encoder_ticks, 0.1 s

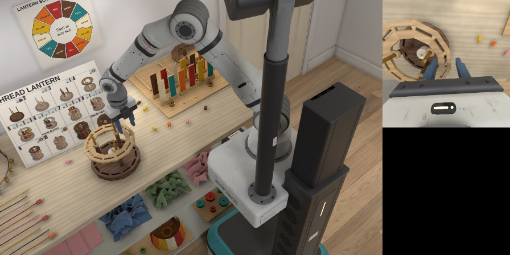R joints -44 32 102 0 45 37, 445 371 138, 0 0 -100, 12 -99 0, 46. Torso joints 505. Base. Camera -519 619 1092, 61 -33 -72, -56 -83 -9
1549,2413,3214,2049,2565,2468,46,505,0,0,2048

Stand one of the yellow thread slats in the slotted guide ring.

1587,2365,3212,2049,2615,2350,46,505,0,0,2048
